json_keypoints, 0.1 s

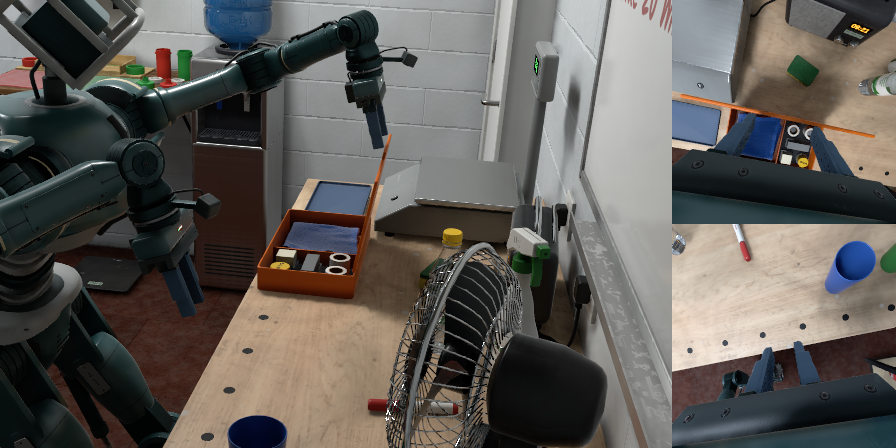R 366 -334 1067, 34 1 -94, 0 -100 0, 28. L 571 238 1161, 26 1 -97, 0 -100 -1, 76. Base. Camera 685 -1337 1612, -11 92 -38, 99 14 4
{"right": {"points": [325.4, -334.7, 1180.5, 365.6, -309.8, 1067.5, 365.8, -358.1, 1067.3]}, "left": {"points": [540.4, 237.3, 1277.0, 571.1, 190.0, 1160.6, 571.5, 286.4, 1161.5]}, "base": [0.0, 0.0, 0.000]}

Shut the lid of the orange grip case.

{"right": {"points": [325.7, -334.5, 1180.4, 365.9, -309.6, 1067.5, 366.1, -358.0, 1067.3]}, "left": {"points": [545.7, 236.7, 1257.9, 577.0, 189.5, 1141.7, 578.1, 285.9, 1142.8]}, "base": [0.0, 0.1, 0.000]}
